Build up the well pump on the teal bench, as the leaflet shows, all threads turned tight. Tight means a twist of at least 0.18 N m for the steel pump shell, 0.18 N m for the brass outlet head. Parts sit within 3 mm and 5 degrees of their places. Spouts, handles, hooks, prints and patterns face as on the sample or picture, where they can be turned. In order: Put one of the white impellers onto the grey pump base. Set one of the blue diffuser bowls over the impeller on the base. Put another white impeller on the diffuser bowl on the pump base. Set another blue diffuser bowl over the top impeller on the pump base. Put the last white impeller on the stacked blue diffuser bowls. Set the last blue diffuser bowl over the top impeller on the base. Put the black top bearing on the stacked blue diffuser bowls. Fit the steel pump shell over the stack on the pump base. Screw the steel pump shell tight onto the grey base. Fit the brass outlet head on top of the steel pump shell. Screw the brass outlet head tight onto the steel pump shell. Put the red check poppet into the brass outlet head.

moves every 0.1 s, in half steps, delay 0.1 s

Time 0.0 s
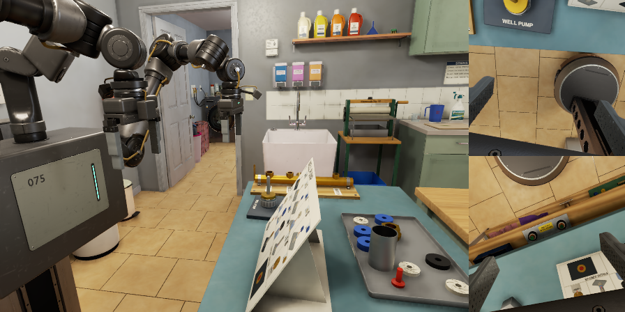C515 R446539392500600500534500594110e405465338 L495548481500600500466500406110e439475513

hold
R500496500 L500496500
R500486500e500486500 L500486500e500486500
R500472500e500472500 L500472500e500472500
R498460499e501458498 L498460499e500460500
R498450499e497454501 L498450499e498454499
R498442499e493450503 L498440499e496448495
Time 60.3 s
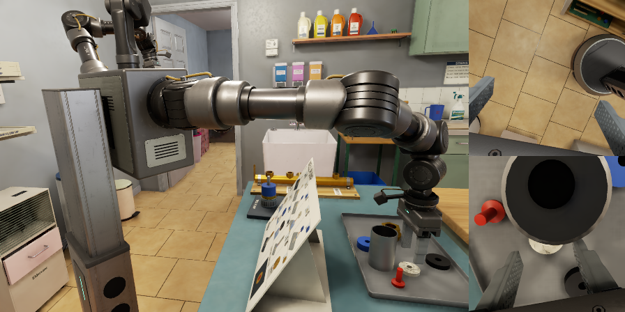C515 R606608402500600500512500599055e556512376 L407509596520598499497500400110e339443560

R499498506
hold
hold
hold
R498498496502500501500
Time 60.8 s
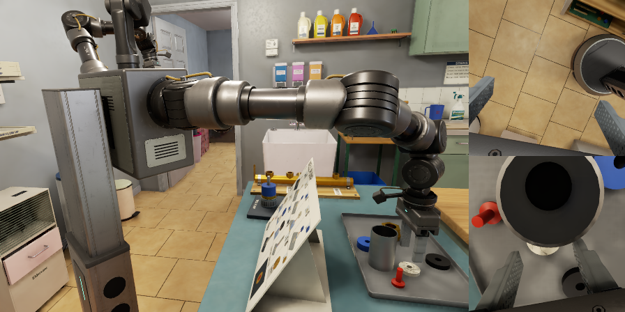C515 R605608403500600500512500599055e557512377 L407509596520598499497500400110e339443560

R496498495
hold
hold
hold
R501500503
R502502504497500501500
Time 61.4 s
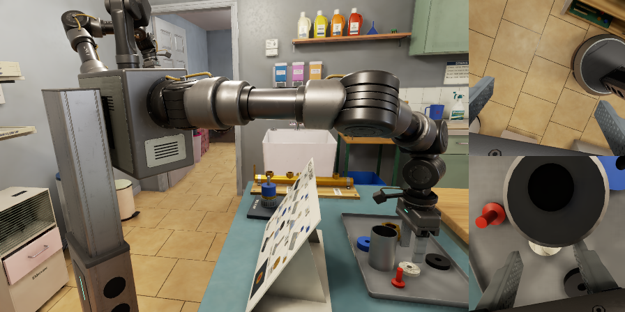C515 R605608403500600501512499599055e556512376 L407509596520598499497500400110e339443560

hold
hold
R500500500
hold
hold
R501510498
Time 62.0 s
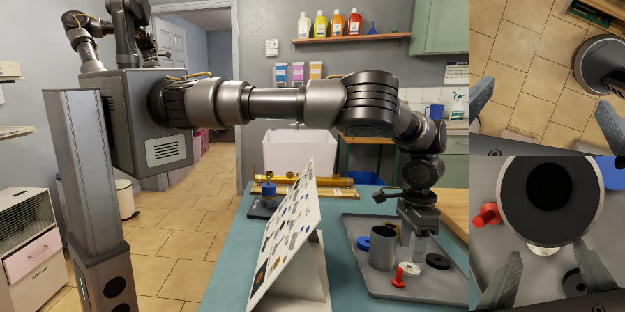C515 R605608403500600499512501599055e557512377 L407509596520598499497500400110e339443560

R502522497
R501540494501500498500
R500548496
R500546496
R501534498
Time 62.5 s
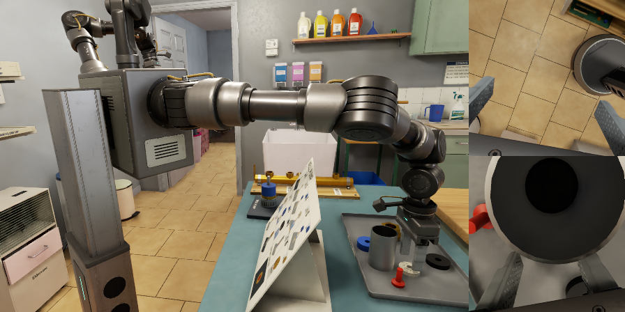C515 R605616402500600500512500599055e558516379 L407509596520598499497500400110e339443560

R501518498
R498506499
hold
hold
R500500500
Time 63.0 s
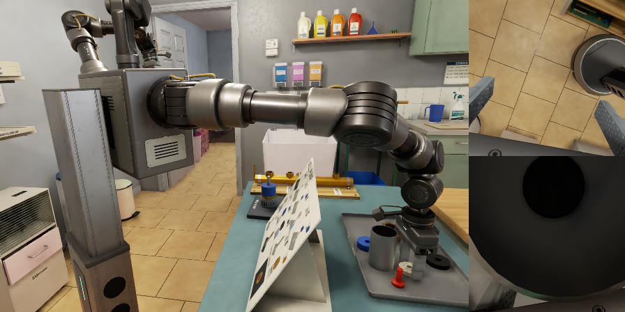C515 R605620402500600500512500599055e558517379 L407509596520598499497500400110e339443560

R500500500500500500485
hold
hold
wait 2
R500500500500500500493
R500500500500500500504
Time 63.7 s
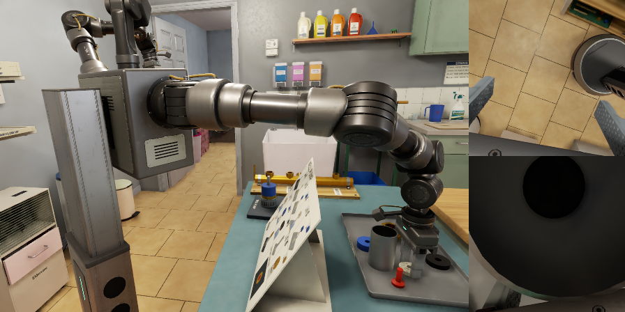C515 R605620402500600500512500599045e558517379 L407509596520598499497500400110e339443560

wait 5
R500486500
R500470500
R499442502
R498418503
R499394509
R499386513499498502500
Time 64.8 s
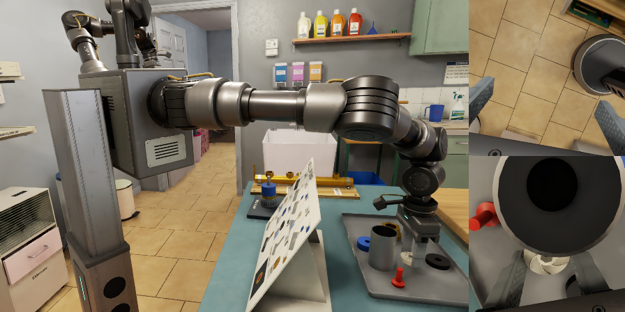C515 R605607402501600500512500599045e556512375 L407509596520598499497500400110e339443560

R496386526499488502500
R496394535499478502500e501452510
R493408547500468500500e505450519
R492422556500462500500e509448531
R488442567499458502500e511454539
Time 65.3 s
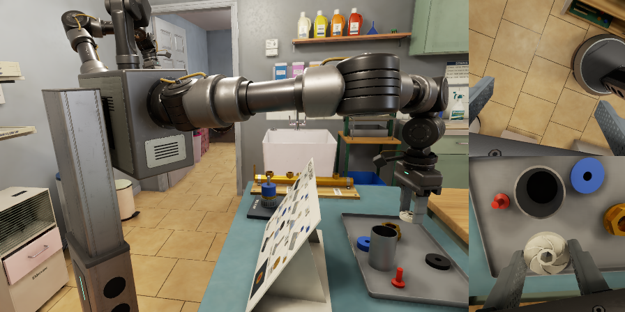C515 R604582410501600500496500600045e556501377 L407509596520598499497500400110e339443560

R488458574499458502500e513462545
R486478578500460500500e512474542
R484490577502460501500
R483498576502460501500
R481498575502460501500
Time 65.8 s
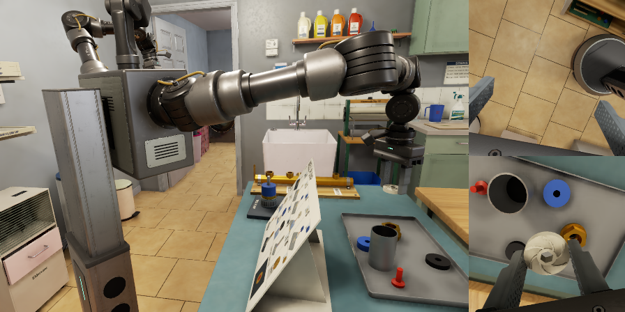C515 R601574428500600500462500592045e559494388 L407509596520598499497500400110e339443560

R479500571500460500500
R478498573500460500500
R474500571500460500500
R472500567500460500500
R471500564502458501500
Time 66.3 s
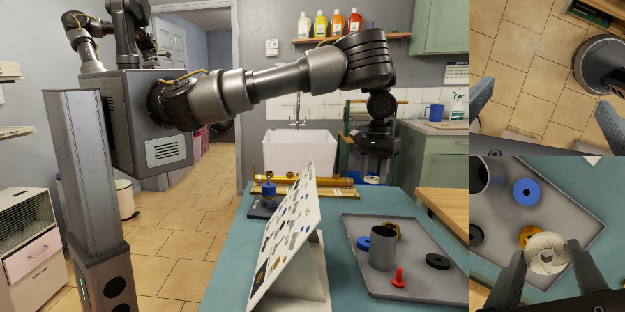C515 R595574446500600500433500574045e561492399 L407509596520598499497500400110e339444560

R469498560502460501500e504486540
R465500558500460500500e502484539
R462498559500460500500e501484540
R458500559500460500500
R456498555502460501500
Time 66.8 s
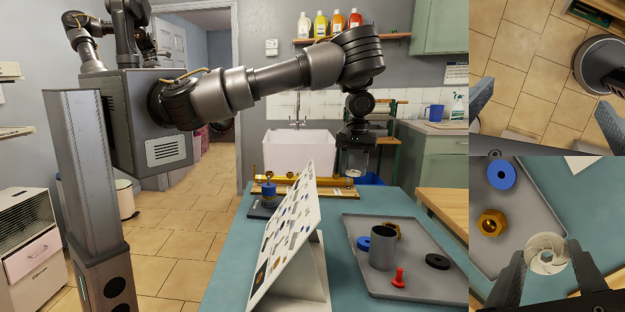C515 R587574461500600500412500547045e562489409 L407509596520598499497500400110e339443560

R453500551502460501500
R451500547500460500500
R447500545500460500500
R445498546500460500500
R441498544500460500500e496486535
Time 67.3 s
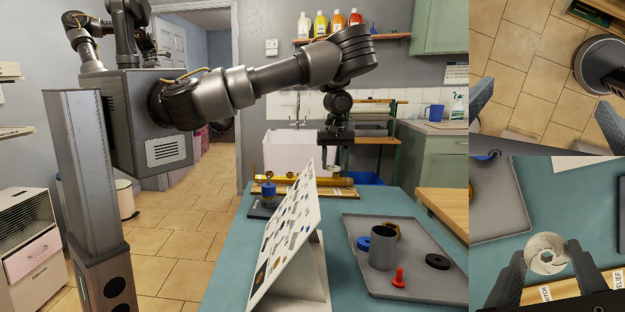C515 R575574473500600500401500514045e562488417 L407509596520598499497500400110e339443560

R436498541500458500500e495484532
R434498537502458501500e494486534
R432500536502460501500
R430502535500460500500
R427502533500460500500
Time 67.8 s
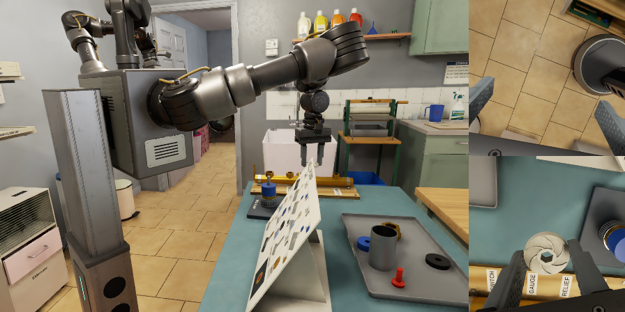C515 R559574483500600501402500479045e561485426 L407509596520598499497500400110e339443560

R422502533499460502500
R416504531499460502500
R412508531500460500500
R409514532502460501500e484494562
R414526530502470501500
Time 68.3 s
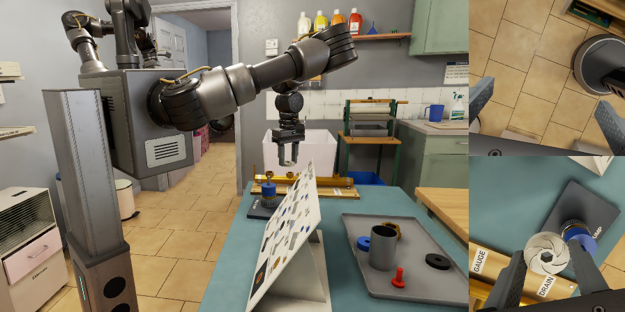C515 R539575491500600500415500447045e558484439 L407509596520598499497500400110e339443560

R426536523499482502500
R454538515
R481534505
R500520500502500501500
hold
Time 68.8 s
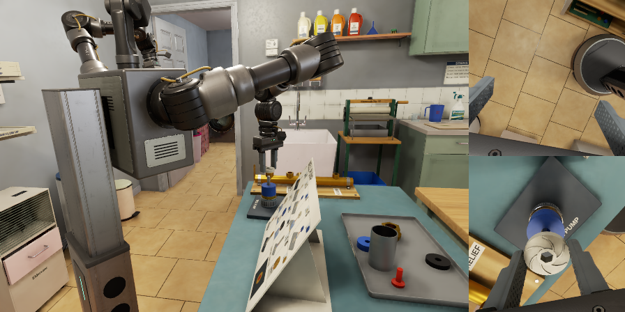C515 R526583495500600500422499438045e557488449 L407509596520598499497500400110e339443560

R501500498
hold
hold
hold
hold
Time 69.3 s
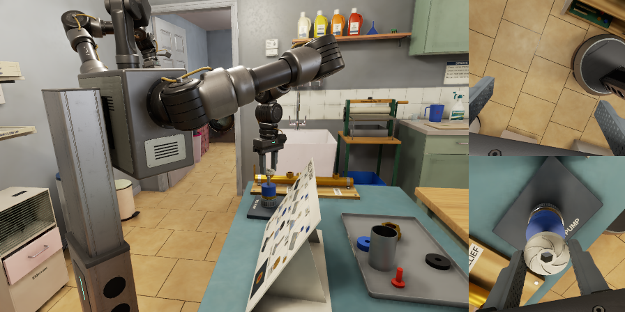C515 R526584495499600500422500438045e557488448 L407509596520598499497500400110e339443560

R502510501
R502518501
R502526501499500497500
R500528500
R500536500
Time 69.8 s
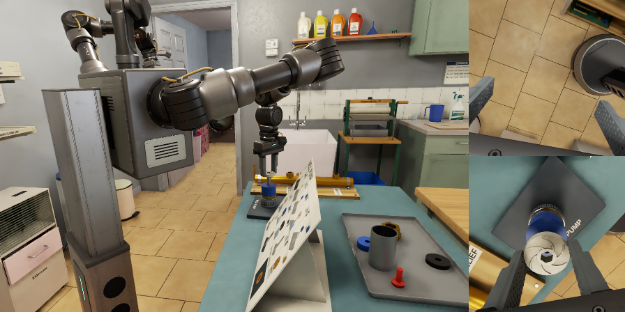C515 R527587495500600500422500438045e557491450 L407509596520598499497500400110e339443560

R500544500
R500538500
R500528500
hold
R500506500
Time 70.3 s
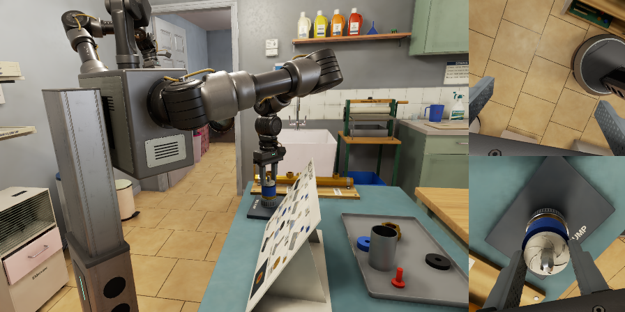C515 R527596495500600500422500438045e558498452 L407509596520598499497500400110e339443560

hold
hold
hold
R500502500500500500513
hold
hold
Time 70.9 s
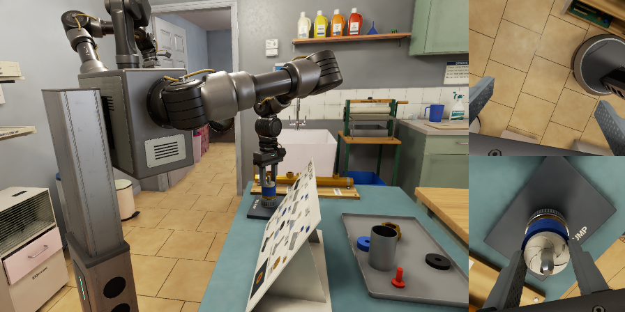C515 R527596495501600500422500438052e558498452 L407509596520598499497500400110e339443560

hold
R501492498
R501478498
R514460499e501466482
R538446499e502456469
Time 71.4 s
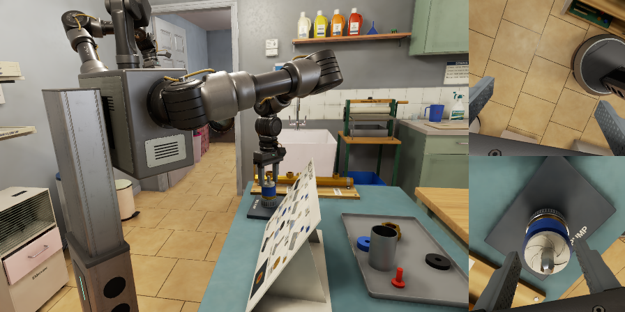C515 R527594495501600500422500438058e558495451 L407509596520598499497500400110e339443560

R570444500e507458453
R599456498e510472448
R617470495499498502500e512486449
R622482491e509492457
R623488485500498500500e508496463
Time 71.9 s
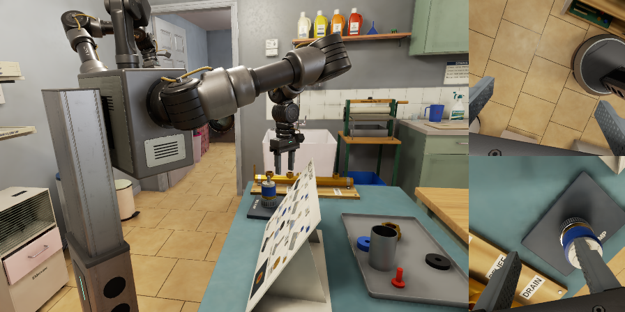C515 R548583495500600500422500437058e560489439 L407509596520598499497500400110e339443560

R620492478e507500469
R616494466501498498503e508504467
R610498452e508504463
R601500432500498500504e508502451
R587502417500498500500e508502444
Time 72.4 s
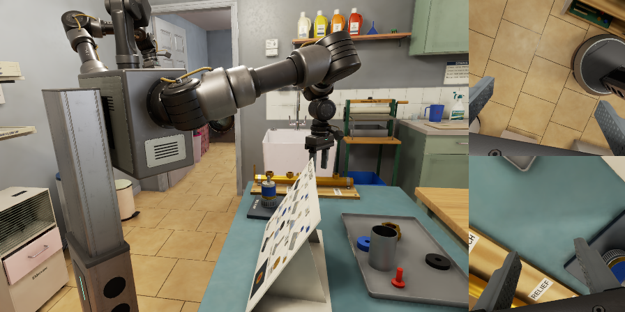C515 R576581487499600500423500436062e562489430 L407509596520598499497500400110e339443560

R570502402
R551504391501498498500
R533508382e506524396
R521514380500496500500
R512524379
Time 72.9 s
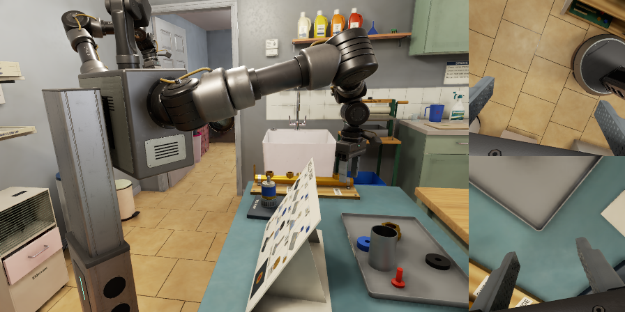C515 R590583461499600501424500435062e563493408 L407509596520598499496500400110e339443560

R505532382
R498546390498498499500
R496562397
R495576418e489556437
R497586442e494562464
